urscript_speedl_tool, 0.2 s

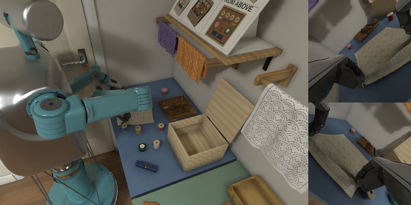R -168 776 723, 1 100 0, 96 -1 28, 0, tips 13 48 120, 21 52 124, 3 55 124. L -221 771 919, 1 100 0, -95 1 -30, 0, tips 15 -46 122, 21 -55 125, 5 -51 123. Base. Camera 807, 1 67 75, 100 -2 0

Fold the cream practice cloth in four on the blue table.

speedl(in_tool([-0.001, 0.003, -0.028, 0.00, 0.00, 0.00]), a=5) # right
rq_move(255) # right
set_thumb([0.000, 0.000, 0.000]) # right
set_index([0.000, 0.000, 0.000]) # right
set_middle([0.000, 0.000, 0.000]) # right
speedl(in_tool([0.001, -0.006, -0.021, 0.00, 0.00, 0.00]), a=5) # left
rq_move(255) # left
set_thumb([0.000, 0.000, 0.000]) # left
set_index([0.000, 0.000, 0.000]) # left
set_middle([0.000, 0.000, 0.000]) # left
set_base([0.000, 0.000, 0.00])
